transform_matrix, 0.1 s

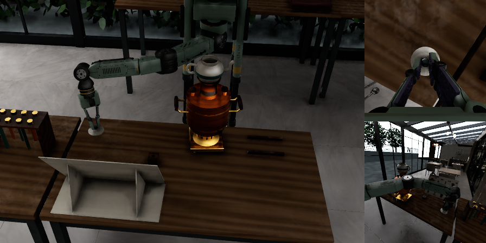R 692 -503 87, 27 15 -95, 50 -87 0, 15. Base. Camera 2015 36 1243, -76 -8 -64, -10 99 0
matrix: 0.824 0.500 0.267 0.692 0.477 -0.866 0.151 -0.503 0.307 0.003 -0.952 0.087; gripper: 0.015
base: 0.000 0.000 0.000

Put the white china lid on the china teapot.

matrix: 0.824 0.499 0.267 0.692 0.476 -0.866 0.151 -0.503 0.307 0.003 -0.952 0.090; gripper: 0.009
